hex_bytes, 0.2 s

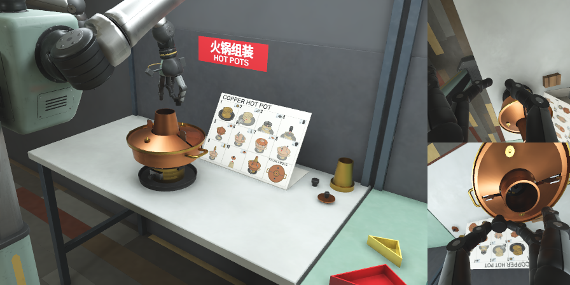R -125 416 1340, 18 98 0, -61 11 78, 23, tips 0 -21 144, 23 81 144, 0 20 146, -23 78 145. L -499 425 1516, 1 100 0, 81 -1 58, 21, tips 0 20 145, 23 -102 129, 0 -19 146, -23 -103 129. Base. Camera 748, 0 40 92, 100 -1 0

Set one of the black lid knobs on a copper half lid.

8EF8237BE7947EF5A8EF58008008008008008008008008008008008007FD7FB7FD800800800D3F800800800800800800800800800800800800800800800
